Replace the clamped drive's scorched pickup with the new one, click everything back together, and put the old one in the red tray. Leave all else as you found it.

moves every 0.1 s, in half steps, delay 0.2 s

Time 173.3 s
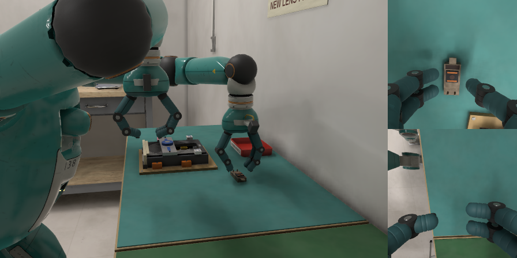C515 R477545403500600500598500519030t500476630i512523631m488523631e480496329 L529571430503600500403503476033t500525645i512476647m488476646e481518489

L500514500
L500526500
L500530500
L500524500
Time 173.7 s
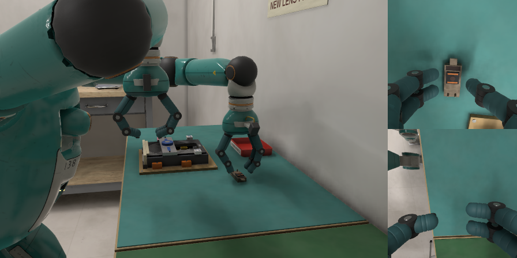C515 R477545403500600500598500519030t500476630i512523631m488523631e480496329 L529574430502600500403502475033t500525645i512476647m488476646e481519488

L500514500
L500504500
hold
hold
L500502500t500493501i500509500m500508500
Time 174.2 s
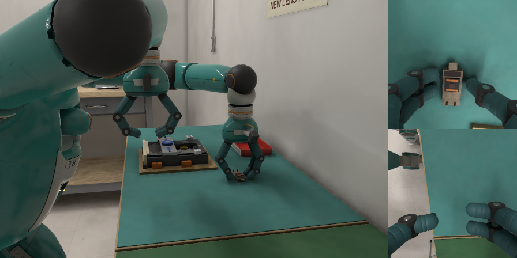C515 R477545403500600500598500519030t500476630i512523631m488523631e480496329 L529577430502600500403502475033t500525645i512476647m488476646e481521488

L500500500t500489501i500511500m500511500
L501500501500498497500t500497500i500502499m500501500
Lt500494498i500505498m500504499
L501502501500500500500t500490495i500508497m500508497
Lt500487495i500511497m500511497
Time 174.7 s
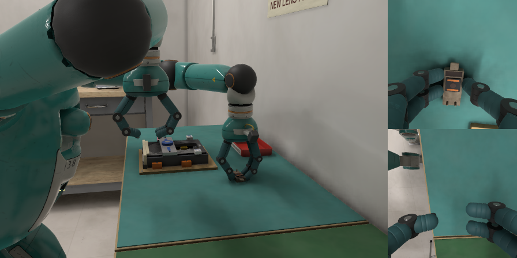C515 R477545403500600500598500519030t500476630i512523631m488523631e480496329 L529576430503600500403503475023t500521646i512481647m488481647e481521489

hold
L500498500
L500488500m500509497
L500478500
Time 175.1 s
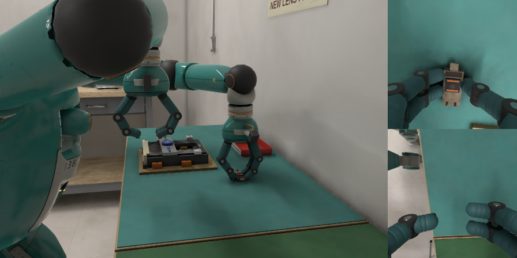C515 R477545403500600500598500519030t500476630i512523631m488523631e480496329 L529577430503600500403503475019t500519645i512483646m488482646e481521489

L500472500
L500474500
L500484500
hold
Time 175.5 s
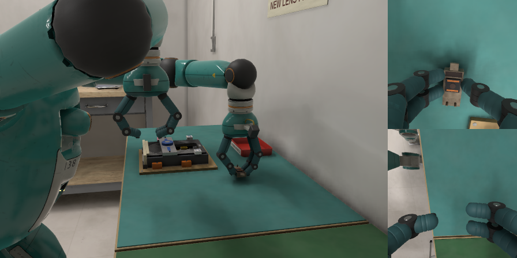C515 R477545403500600500598500519030t500476630i512523631m488523631e480496329 L529572430503600500403503475019t500519645i512483646m488482646e481518489

hold
L500488500
L502476504
L505476515
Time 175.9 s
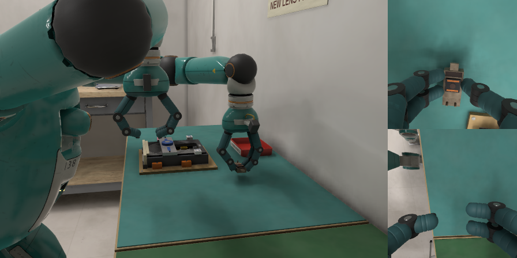C515 R477545403500600500598500519030t500476630i512523631m488523631e480496329 L529570430503600500403503475019t500519645i512483646m488482646e481517489

L508484530
L514492549
L520498569501502499500
L525500587
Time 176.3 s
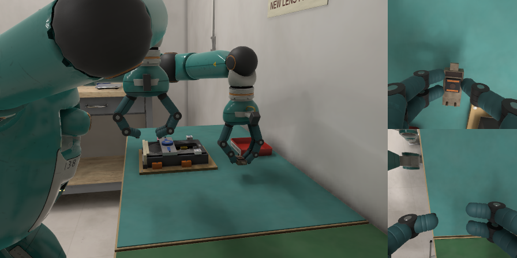C515 R477545403500600500598500519030t500476630i512523631m488523631e480496329 L530566435503600500403503475019t500519645i512483646m488482646e481515494

L526502597500502500500
L529500600500502500500
L529500600
L528500601501502499500
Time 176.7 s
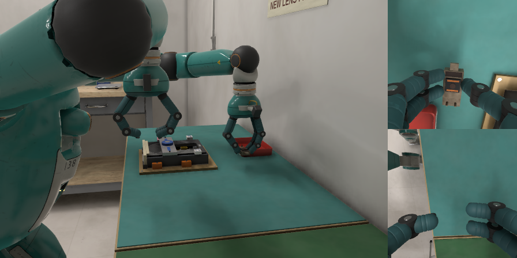C515 R477545403500600500598500519030t500476630i512523631m488523631e480496329 L535566452504600501403504476019t500519645i512483646m488482646e480515504

L528500598
L525500587500502500500
L520502572
L512502548
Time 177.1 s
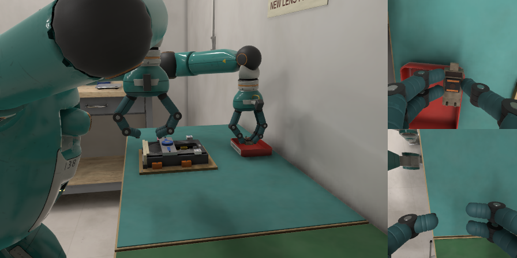C515 R477545403500600500598500519030t500476630i512523631m488523631e480496329 L542566477504600501403505478019t500519645i512483646m488482646e476515517

L508502527503500500500
hold
L501500501
hold
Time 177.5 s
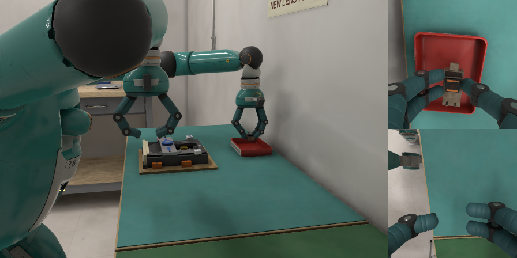C515 R477545403500600500598500519030t500476630i512523631m488523631e480496329 L544566486504600502403504478019t500519645i512483646m488482646e476515519

hold
L506510500499502499500
L510524501
L507534501
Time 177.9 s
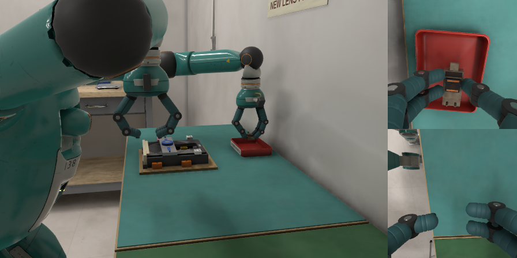C515 R477545403500600500598500519030t500476630i512523631m488523631e480496329 L545567486505600501402505479019t500519645i512483646m488482646e476515519

L503538500501500499500
L500532500
L500522500
L500512500t500489496m500510496
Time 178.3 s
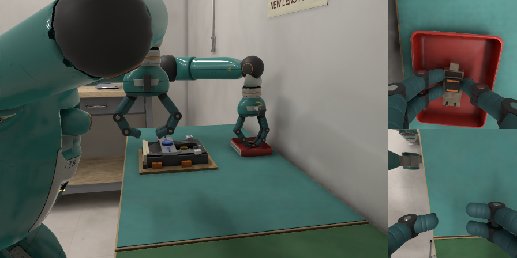C515 R477545403500600500598500519030t500476630i512523631m488523631e480496329 L546575486505600502402506479019t500519645i512483646m488482646e476519519

hold
hold
Lt500494498i500505498m500505498
Lt500499500i500501500m500500501
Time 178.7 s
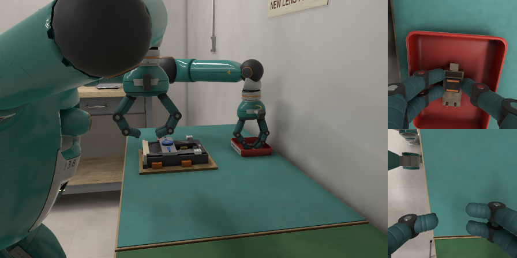C515 R477545403500600500598500519030t500476630i512523631m488523631e480496329 L546576486505600502402506479019t500519645i512483646m488483646e476519519

Lt500502500i500499500m500499500
Lt500503500i500498500m500498500
Lt500505500i500497499m500497499
Lt500507501i500493500m500494500
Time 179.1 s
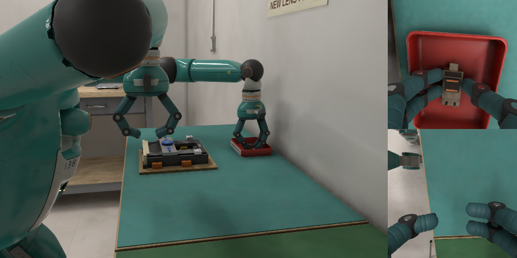C515 R477545403500600500598500519030t500476630i512523631m488523631e480496329 L546576486505600502402506479022t500520644i512481647m488480647e476519519

Lt500508501i500494500
Lt500509501i500496500
Lt500509502
hold
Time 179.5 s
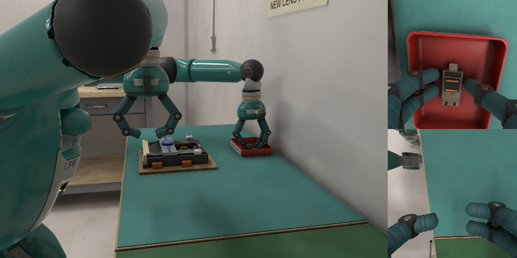C515 R477545403500600500598500519030t500476630i512523631m488523631e480496329 L546576486505600502402506479033t500525644i512475646m488475647e476519519

L499496501t500506502
L499484501
L500468500
L500454500t500496499
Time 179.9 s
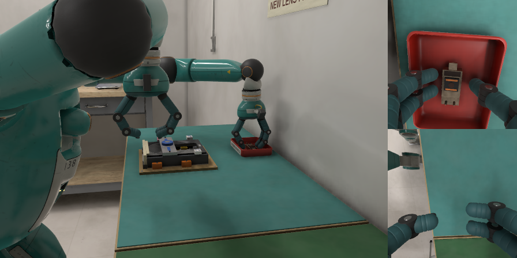C515 R477545403500600500598500519030t500476630i512523631m488523631e480496329 L546574486505600502402505479040t500531646i512475646m488475647e476519519

L499446499t500495499
L496446499
L486448497
L472450495
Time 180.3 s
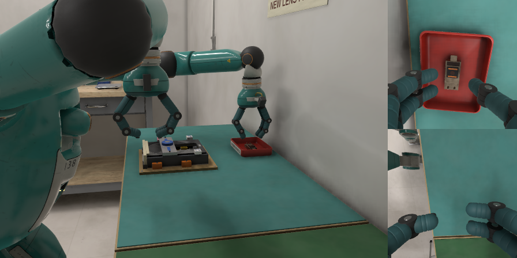C515 R477545403500600500598500519030t500476630i512523631m488523631e480496329 L545563486505600502402506479036t500528646i512474646m488475647e476513519

L459456494
L450462491
L450470491
L460478492
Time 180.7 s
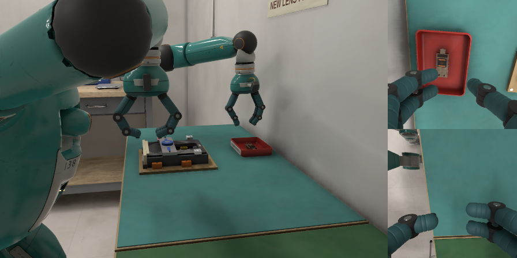C515 R477545403500600500598500519030t500476630i512523631m488523631e480496329 L537553485506600502402506479036t500527645i512474646m488475647e473509525

L476488496
hold
hold
hold
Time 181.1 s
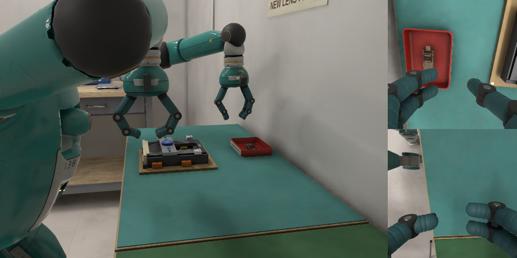C515 R477545403500600500598500519030t500476630i512523631m488523631e480496329 L531550484506600502402506479036t500527645i512474646m488475647e471507528

hold
hold
hold
hold
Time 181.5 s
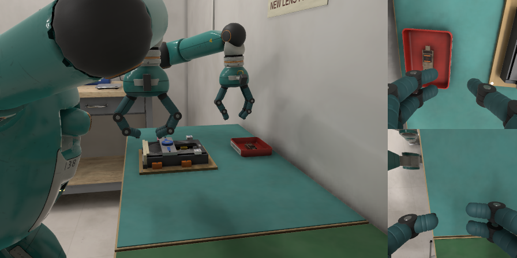C515 R477545403500600500598500519030t500476630i512523631m488523631e480496329 L531550484505600502402506479036t500527645i512474646m488475647e471507528

hold
hold
hold
hold
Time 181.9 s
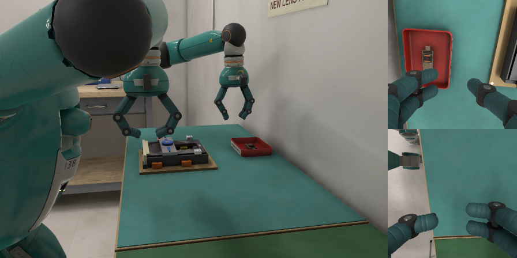C515 R477545403500600500598500519030t500476630i512523631m488523631e480496329 L531550484505600502402506479036t500527645i512474646m488475647e471507528

done
